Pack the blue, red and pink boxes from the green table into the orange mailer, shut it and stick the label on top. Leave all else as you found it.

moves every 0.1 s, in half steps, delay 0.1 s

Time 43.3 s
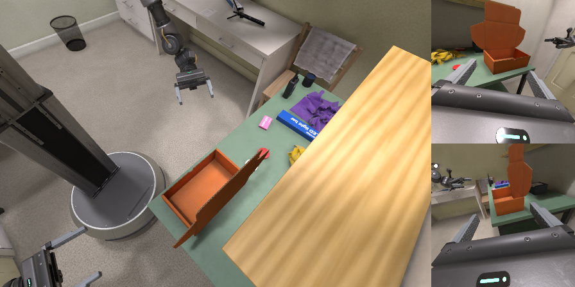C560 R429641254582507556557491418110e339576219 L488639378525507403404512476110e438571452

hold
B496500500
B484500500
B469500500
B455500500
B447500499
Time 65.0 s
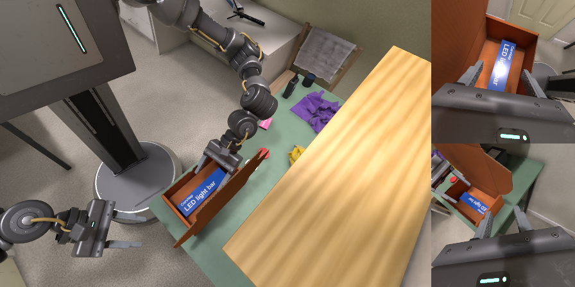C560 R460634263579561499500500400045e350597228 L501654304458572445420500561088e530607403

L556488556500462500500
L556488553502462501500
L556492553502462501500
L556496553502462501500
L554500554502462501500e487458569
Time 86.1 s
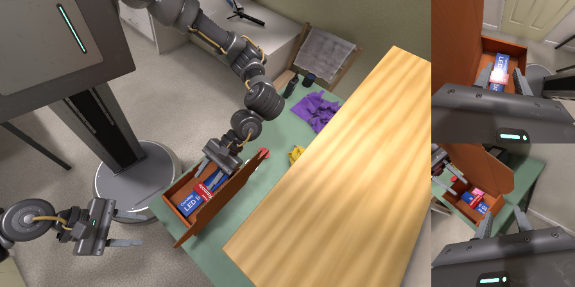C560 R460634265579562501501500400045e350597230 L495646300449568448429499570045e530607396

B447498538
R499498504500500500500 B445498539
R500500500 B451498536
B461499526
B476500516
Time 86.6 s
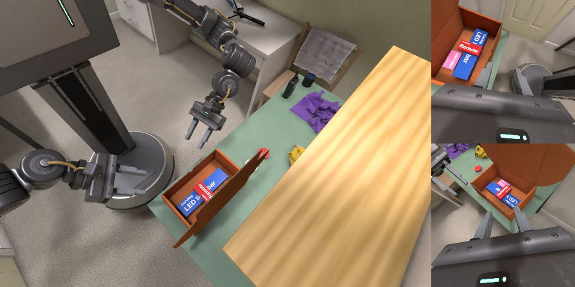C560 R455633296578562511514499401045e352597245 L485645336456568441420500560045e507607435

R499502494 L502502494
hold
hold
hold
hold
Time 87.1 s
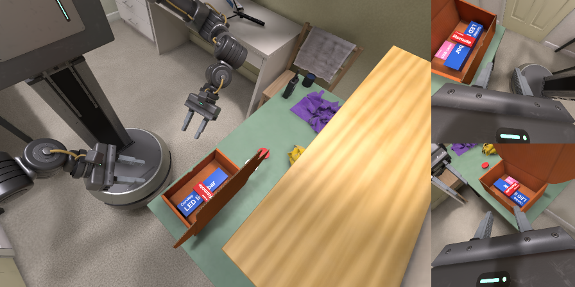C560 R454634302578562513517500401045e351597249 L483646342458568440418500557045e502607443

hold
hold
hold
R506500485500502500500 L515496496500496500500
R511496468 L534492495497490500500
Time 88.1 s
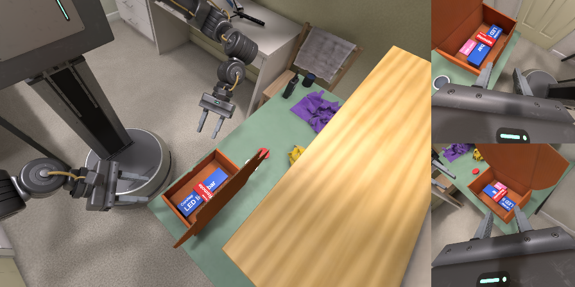C560 R459633286579561509512500401045e349594247 L500642340467566433410500544045e504604444

R546492395501512496500 L618472477493466502500
R550494400501512496500 L619472473493466502500
R554494413500510497500 L615472465492466501500
R546494437500508497500 L604474459493468500500
R531494461 L590476454494472501500
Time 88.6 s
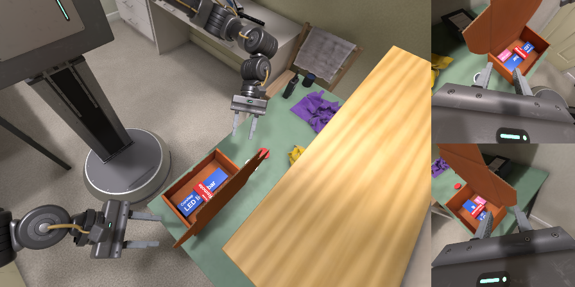C560 R471631261581558502502500400045e353591246 L529635333487561422401500517045e507600439

R516498482 L566480457494478501500
L542486466496484499500e501502464
L519494481
hold
hold
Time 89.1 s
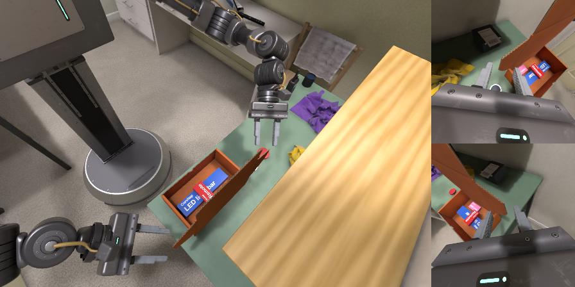C560 R476631255582557500500500400045e356590247 L544631324500558418400500501045e509599430

hold
hold
R503502500 L499502494
R510506500 L501506488
R520514500 L501514478
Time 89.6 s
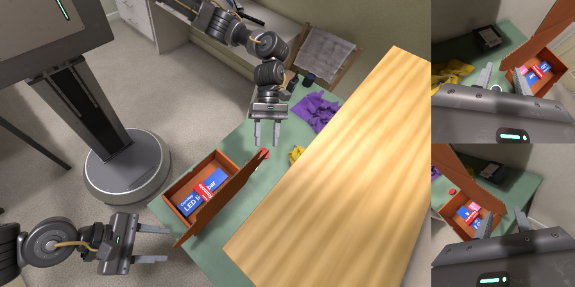C560 R476631256582557500500500400045e356590247 L544631324500557418400500500045e509599430

R527520500500502500500 L500520473
R530522502 L497522470
R528520506500504500485 L493518473500498500485
R518514513500506500500 L487512481500494500500
R506508522500510500474 L479510492500490500470
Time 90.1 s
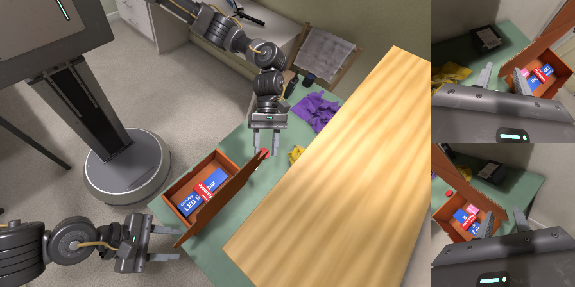C560 R483636256582558499498500400034e362592249 L544636317500557418400500500045e508600424

R498502530500514500500 L472504502500486500500
R494502535500514500500 L464502506499484502500
R498502540500514500500 L457502501499486502500
R499504539500514500484 L460504501500486500485
R497502538500516500500 L464502501500484500500
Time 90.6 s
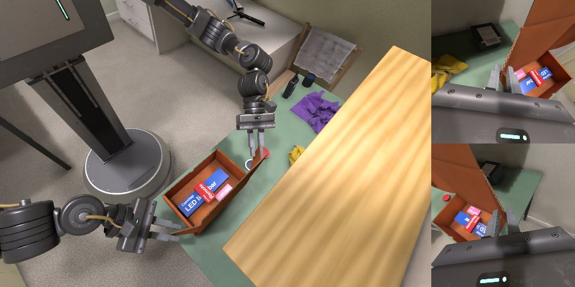C560 R482636263581558489486500401010e363596252 L537636318510557419401500487009e504607429

R495504531500520500500 L471504506500480500500
R494504522499524502500 L475504507503476500500
R499502522499526502500 L477504501504474498500
R503502520498528503500 L481504496504470498500
R506502519500528503514 L482504494504466501500
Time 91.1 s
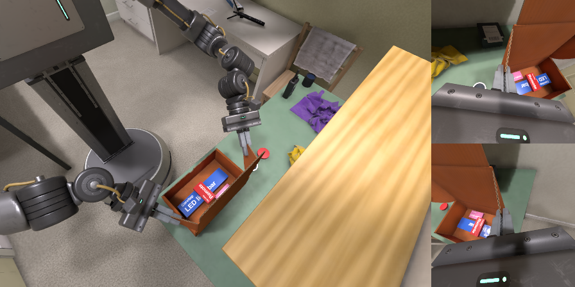C560 R481636270578556474468501405002e366601256 L530636319527556422405500467002e498613433

R509502521500522503500 L483504493504466501500e473532473
R511502523500514503500 L483504490502466501500
R514502525 L484502488502466501500
R515502523500500500508 L485502487502464501500
R516502522 L485502487502468501500
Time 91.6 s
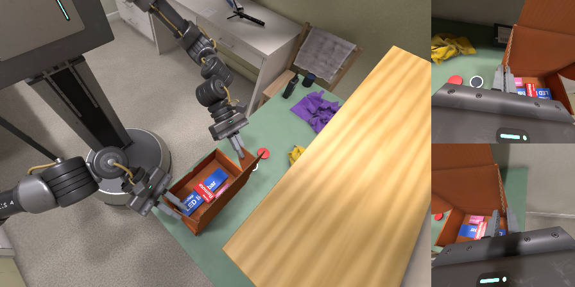C560 R483636275573557462454500411023e374604261 L527636317550557435421500439002e491622428

R516500519 L485502487502472501500
R512500514 L488502489500478503500
R510500510 L491504491500486503500
L494504495502494501500
hold
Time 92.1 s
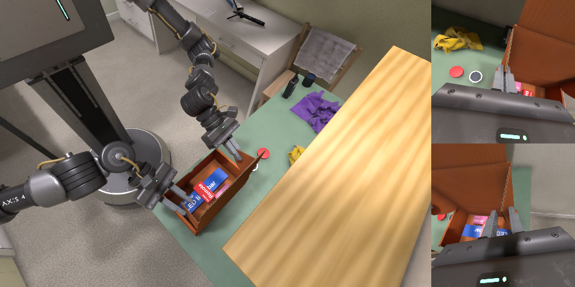C560 R486637278573557463454500411025e377604263 L525636315563557447436500424002e493619421

hold
hold
R498504503500500500500 L493506500500502500506
R494508508 L489508502497502498500
R489514512497500498500 L484514505494502495500
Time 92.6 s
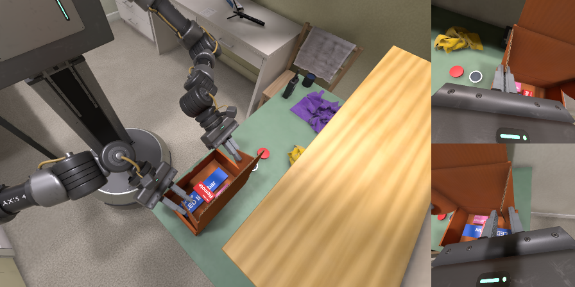C560 R486637279573557462454500411024e378604264 L524636316564555447436500423002e495618421

R485520517496500495500 L479522509491502491500
R481524519496500495500 L475528514490502490500
R481528519496498495500 L475534517490502490506
R484530518495498496500 L477538515490502490500
R485534517494500495500 L477540515488502489500
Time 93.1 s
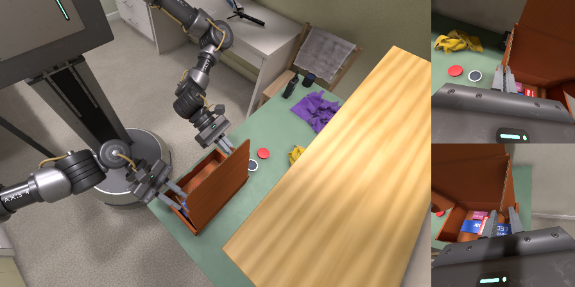C560 R482642283575553461454499411024e377601261 L520640320569543441436498423003e504606421

R488534513494500495500 L481542513489502487500
R490536510496500495500 L485542511489502487500
R493534510496500495500 L486542509491502489500
R494534508496500495500 L488540506493502490500e468540504
R496526505 L492532504496500492500e470534508
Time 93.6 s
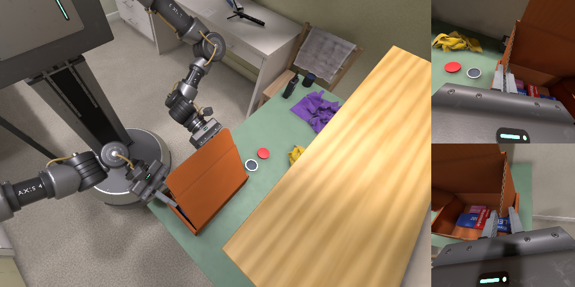C560 R478650286577547458454497411024e383595261 L516648323573526437435496424003e498613418

R498516503498500499500 L494524501499500494500e477526508
R500508500 L498514499e488512503
hold
hold
hold
R496498502500496500516 L500508497504500501490
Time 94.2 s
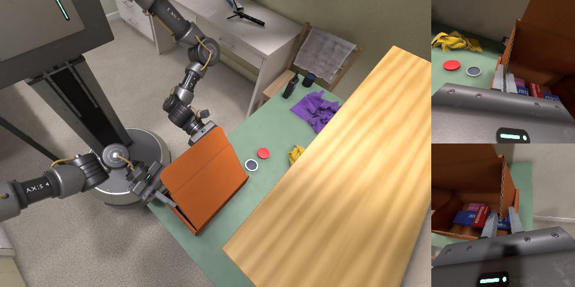C560 R478653287578546457454496411024e386595262 L516651324574521436435496424002e493619419

R489494505500492500500
R477488511500484500500
R465480514500476500500
R453476510500468500500e454468454
R453472500500466500460e426478449
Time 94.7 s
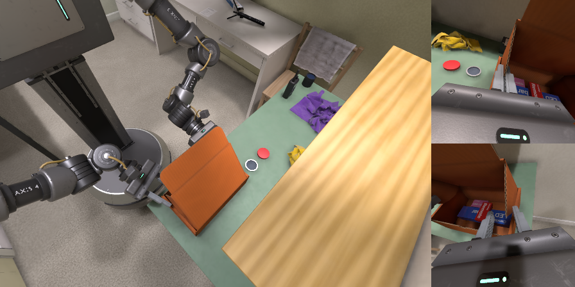C560 R473651289582546465463496407040e384590258 L516651324574520436435496424002e493619419

R464460481500466500500e420464444
R481444464500470500500e436432446
R503428452502476501500e456402451
R519414447502480504500
R538408458501480506500
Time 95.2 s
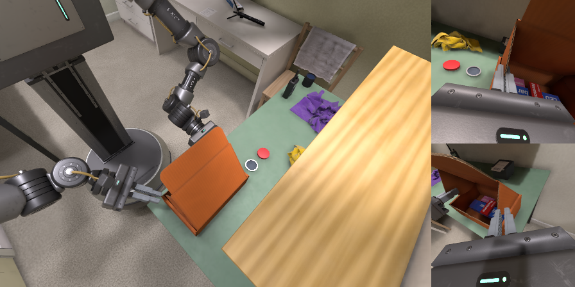C560 R466639284588546488488496401000e368576245 L515651324574520436435496424002e493619419

R547412480502480507500
R558426515503480510500
R565438547503480510500e565426523
R568454577503480510500e579442535
R561470589503480510500e581456542
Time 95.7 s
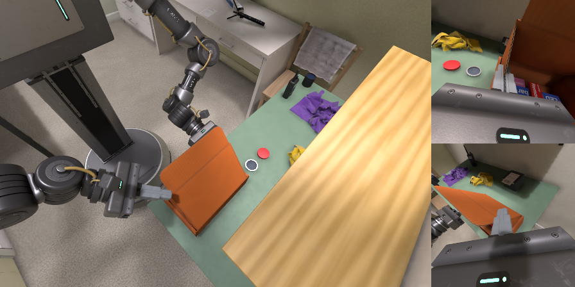C560 R478619283586551504506498400000e374553244 L515651324574520436435496424002e493619419

R546484590502484507500
R527500579501490506500
R501518560501496506500
R483532544502502504500
R472542532500510503500
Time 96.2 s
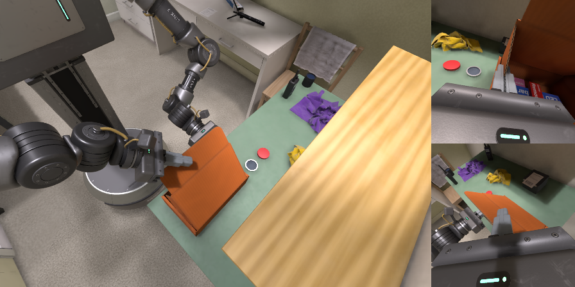C560 R487616303581556514517500402000e389548253 L516651324574520436435496424002e493620419

R474550526500512503500
R478560524499514504500
R484566515501514506500e521542518
R492568504500514507500e521540518
R501564496499512504500e517542517
